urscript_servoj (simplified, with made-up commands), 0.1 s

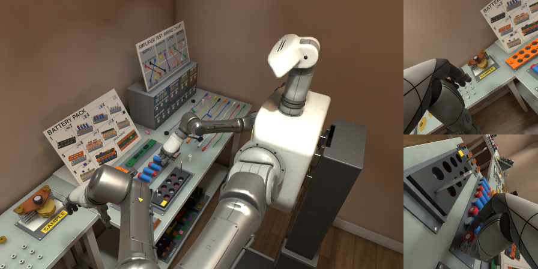R joints 18 36 -38 114 50 -56 -47, 563 -122 29, 40 4 -92, 3 100 5, 8, tips 16 35 134, 17 69 136, 7 48 74, -11 44 65. L joints -15 97 6 144 54 -58 64, 464 401 292, 0 0 -100, -100 0 0, 104, tips 9 10 133, 25 -112 135, 7 -113 135, -11 -113 131. Torso joints 798. Base. Camera -19 739 1013, 33 -71 -62, -89 -46 5
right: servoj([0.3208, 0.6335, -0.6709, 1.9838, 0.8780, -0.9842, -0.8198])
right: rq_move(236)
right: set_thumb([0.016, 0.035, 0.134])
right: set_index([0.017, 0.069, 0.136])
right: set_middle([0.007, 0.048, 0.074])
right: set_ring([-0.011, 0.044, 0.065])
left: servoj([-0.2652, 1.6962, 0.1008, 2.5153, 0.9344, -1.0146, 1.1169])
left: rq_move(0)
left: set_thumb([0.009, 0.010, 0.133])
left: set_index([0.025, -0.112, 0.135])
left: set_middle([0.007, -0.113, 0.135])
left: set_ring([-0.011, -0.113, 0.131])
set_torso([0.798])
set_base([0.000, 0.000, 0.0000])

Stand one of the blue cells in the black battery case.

right: servoj([0.3906, 0.6367, -0.6530, 1.9934, 0.9593, -1.1051, -0.6979])
right: rq_move(255)
right: set_thumb([0.020, 0.071, 0.117])
right: set_index([0.023, 0.031, 0.117])
right: set_middle([0.007, 0.048, 0.071])
right: set_ring([-0.011, 0.045, 0.062])
left: servoj([-0.2631, 1.6972, 0.0972, 2.5140, 0.9337, -1.0128, 1.1173])
set_base([0.000, 0.000, 0.0005])
